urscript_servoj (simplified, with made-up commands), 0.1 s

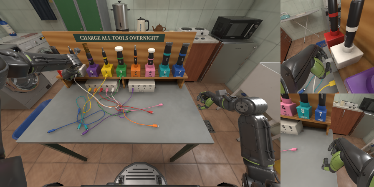R joints 4 36 20 121 50 -84 32, 447 -338 114, 17 42 -89, 96 -28 5, 17, tips 17 25 107, 17 69 107, 6 44 74, -10 40 66, -21 39 60. L joints -66 145 35 66 76 -61 136, 657 459 154, 43 3 -90, 0 -100 -4, 4, tips 19 -33 107, 19 -58 109, 6 -45 62, -10 -44 55, -22 -42 50. Torso joints 386. Base. Head 0 46. Camera 103 0 557, 69 0 -72, 0 -100 0
right: servoj([0.0764, 0.6355, 0.3507, 2.1201, 0.8773, -1.4626, 0.5623])
right: rq_move(211)
right: set_thumb([0.017, 0.025, 0.107])
right: set_index([0.017, 0.069, 0.107])
right: set_middle([0.006, 0.044, 0.074])
right: set_ring([-0.010, 0.040, 0.066])
right: set_little([-0.021, 0.039, 0.060])
left: servoj([-1.1577, 2.5311, 0.6081, 1.1522, 1.3259, -1.0618, 2.3695])
left: rq_move(245)
left: set_thumb([0.019, -0.033, 0.107])
left: set_index([0.019, -0.058, 0.109])
left: set_middle([0.006, -0.045, 0.062])
left: set_ring([-0.010, -0.044, 0.055])
left: set_little([-0.022, -0.042, 0.050])
set_torso([0.386])
set_base([0.000, 0.000, 0.0000])
set_head([0.0005, 0.8011])

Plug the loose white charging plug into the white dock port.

right: servoj([0.0772, 0.6357, 0.3496, 2.1187, 0.8770, -1.4622, 0.5621])
right: rq_move(209)
right: set_little([-0.022, 0.040, 0.059])
left: servoj([-1.1666, 2.5328, 0.6090, 1.1445, 1.3245, -1.0555, 2.3696])
left: rq_move(255)
left: set_thumb([0.019, -0.049, 0.098])
left: set_index([0.022, -0.040, 0.096])
left: set_little([-0.022, -0.043, 0.050])
set_base([0.000, 0.000, -0.0002])
set_head([-0.0017, 0.7997])
